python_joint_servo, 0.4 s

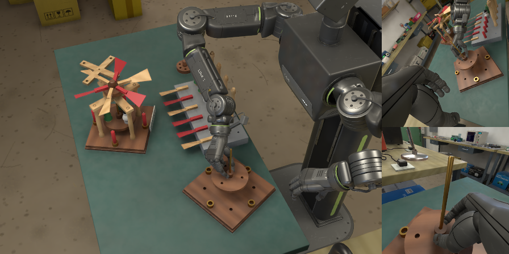R joints 94 18 -111 113 42 -31 106, 405 142 100, -28 50 -82, 86 51 2, 8, tips 13 24 104, 13 51 106, 6 38 53, -9 36 47, -18 35 43. L joints 64 124 -50 129 134 -63 -38, 295 372 264, 0 0 -100, -71 70 0, 36, tips 12 -15 104, 18 -63 105, 3 -64 105, -10 -64 102, -23 -66 92. Torso joints 666. Base. Camera 764 866 1233, -21 -62 -75, -94 33 -1
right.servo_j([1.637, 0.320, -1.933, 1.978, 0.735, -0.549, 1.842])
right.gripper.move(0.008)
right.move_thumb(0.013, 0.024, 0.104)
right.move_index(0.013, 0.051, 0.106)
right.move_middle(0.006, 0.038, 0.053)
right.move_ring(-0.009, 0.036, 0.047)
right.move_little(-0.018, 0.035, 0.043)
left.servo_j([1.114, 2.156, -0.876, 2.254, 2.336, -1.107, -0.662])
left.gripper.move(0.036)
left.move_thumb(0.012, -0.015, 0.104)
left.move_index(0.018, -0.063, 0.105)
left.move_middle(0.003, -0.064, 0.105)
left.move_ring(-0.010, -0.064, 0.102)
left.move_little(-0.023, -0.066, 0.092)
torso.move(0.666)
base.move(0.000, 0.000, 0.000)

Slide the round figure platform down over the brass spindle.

right.servo_j([1.591, 0.317, -1.939, 1.959, 0.697, -0.541, 1.833])
right.gripper.move(0.000)
right.move_thumb(0.014, 0.036, 0.101)
right.move_index(0.015, 0.039, 0.102)
right.move_middle(0.006, 0.038, 0.052)
right.move_ring(-0.009, 0.036, 0.046)
left.move_ring(-0.010, -0.065, 0.102)
